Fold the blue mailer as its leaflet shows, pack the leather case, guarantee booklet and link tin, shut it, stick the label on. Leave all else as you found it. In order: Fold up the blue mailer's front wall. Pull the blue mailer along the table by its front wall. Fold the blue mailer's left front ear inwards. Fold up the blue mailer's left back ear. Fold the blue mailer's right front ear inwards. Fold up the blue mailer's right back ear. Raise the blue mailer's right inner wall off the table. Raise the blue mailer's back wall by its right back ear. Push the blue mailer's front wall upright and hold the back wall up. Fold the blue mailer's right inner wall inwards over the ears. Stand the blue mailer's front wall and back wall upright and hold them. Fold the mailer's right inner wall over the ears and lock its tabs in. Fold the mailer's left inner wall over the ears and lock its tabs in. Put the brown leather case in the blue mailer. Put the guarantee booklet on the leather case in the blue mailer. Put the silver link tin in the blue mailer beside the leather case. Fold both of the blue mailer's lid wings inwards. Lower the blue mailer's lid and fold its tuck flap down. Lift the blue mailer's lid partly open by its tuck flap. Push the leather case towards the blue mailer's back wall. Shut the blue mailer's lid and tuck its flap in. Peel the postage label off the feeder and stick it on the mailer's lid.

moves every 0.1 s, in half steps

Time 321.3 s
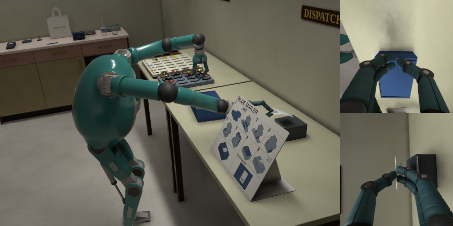C525 R604688641598512484487599496000t500494645i512506646m488506646e484648624 L531681769500600500600500509004t500511646i512490647m488490647e482640823

R440502568501502504500
R428500582499504504500
R428500580499504504500
R428500582499504504500e505482509
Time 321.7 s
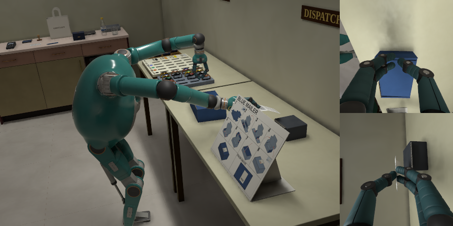C525 R591688655597515482484599496000t500494645i512506646m488506646e483643622 L531681769500600500600500509004t500511646i512490647m488490647e482640823

R430500582501504504500e510484517
R428500582501504504500
R428500582499502504500
R428500582499502504500
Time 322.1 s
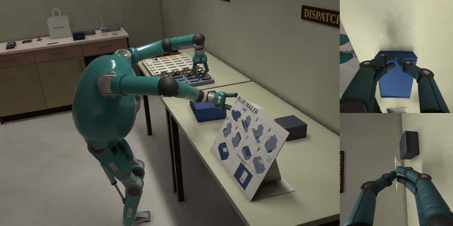C525 R575688671596518479481598496000t500494645i512506646m488506646e485641626 L531681769500600500600500509004t500511646i512490647m488490647e483641823

R430500582501504504500 L502500498
R430500582501504504500 L508504481e506494485
R428500582499504504500 L515506464
R428500582499504504500e525504565 L520506455500498500500
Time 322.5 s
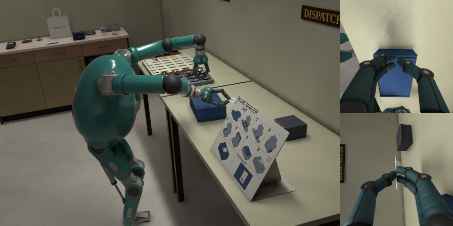C525 R559688689595521477477597496000t500494645i512506646m488506646e490642637 L532681766500600500600500509004t500511646i512490647m488490647e484640819

R428502582499504506500e523508572 L522508455
R430500582e520512574 L523506457
R430500582501504504500 L521506457
R428502582501504504500e514510589 L520508455500498498500
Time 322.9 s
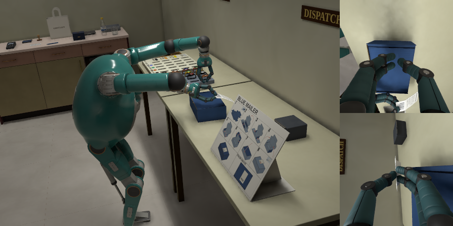C525 R541688708594525475473596495000t500494645i512506646m488506646e494645653 L537683755499600500599501510004t500511646i512490647m488490647e488640809

R430498582501504504500e507462612 L520506455
R437496573501502504500e495428620 L521506457
R445496562501502504500e486432607 L519506461498498500500
R461500543501502504500e485462574 L511504474
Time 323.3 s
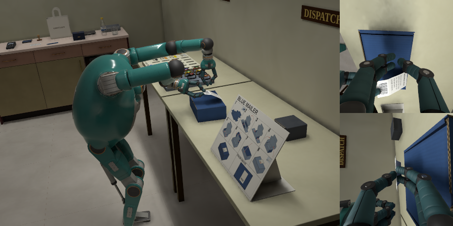C525 R526688723592527473471595495000t500494645i512506646m488506646e494634676 L542684746500600500599500512004t500511646i512490647m488490647e491640799

R477500525500502502500e490482544
R489500511e495492521
hold
hold
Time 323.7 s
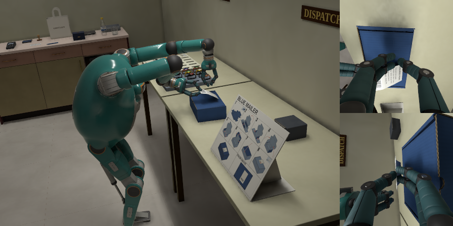C525 R523688726592528472470595495000t500494645i512506646m488506646e492632682 L542684745500600500599500512004t500511646i512490647m488490647e491640798

L500500500
R500502500500500502500
R498512498499500510500e498492502
R496522499496500519500e496480502 L501502496
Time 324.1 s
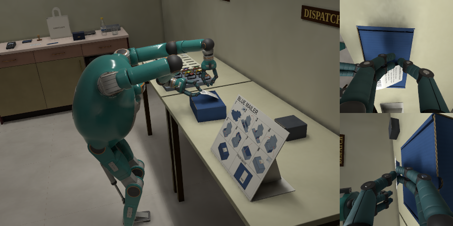C525 R523689726591530472467594495000t500494645i512506646m488506646e492631682 L542684745500600500599500512004t500511646i512490647m488490647e491640798

R496522499497500525500e494470501 L507508479500500502500
R500516500498500529500e492464497 L513516458501500504500
R502514500496500531500e491462495 L513524448501500506500
R504510499496500531500e491464493 L515520448501500504500
